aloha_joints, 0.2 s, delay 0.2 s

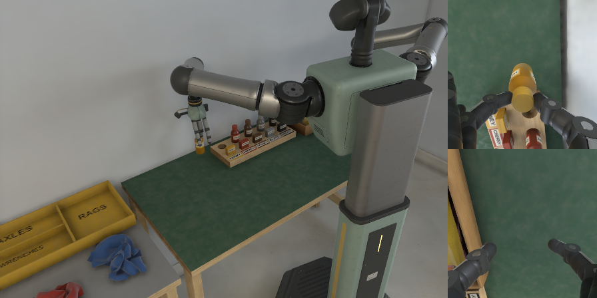R joints 106 61 -116 118 -76 1 -47, 446 -318 149, 0 0 -100, -97 -22 0, 61, tips 0 -40 145, 23 101 131, 0 39 147, -23 103 129. L joints 107 55 -120 88 -74 10 -57, 551 408 157, 0 1 -100, 100 0 0, 20, tips 0 20 144, 23 -86 142, 0 -18 146, -23 -78 145. Torso joints 774. Base. Camera -879 807 1083, 78 -28 -57, -37 -93 -6
[1.864, 0.953, -2.090, 1.544, -1.296, 0.168, -0.997, 0.16, 0.000, 0.020, 0.144, 0.023, -0.086, 0.142, 0.000, -0.018, 0.146, -0.023, -0.078, 0.145, 1.847, 1.057, -2.019, 2.063, -1.324, 0.018, -0.818, 0.49, 0.000, -0.040, 0.145, 0.023, 0.101, 0.131, 0.000, 0.039, 0.147, -0.023, 0.103, 0.129, 0.774, 0.000, 0.000, 0.000]

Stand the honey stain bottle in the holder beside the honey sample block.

[1.841, 0.806, -2.069, 1.565, -1.266, 0.183, -0.661, 0.04, 0.000, 0.006, 0.138, 0.023, -0.089, 0.140, 0.000, 0.004, 0.137, -0.023, -0.078, 0.145, 1.848, 1.059, -2.019, 2.066, -1.325, 0.018, -0.817, 0.49, 0.000, -0.040, 0.145, 0.023, 0.104, 0.128, 0.000, 0.040, 0.147, -0.023, 0.103, 0.129, 0.773, 0.000, 0.000, 0.000]
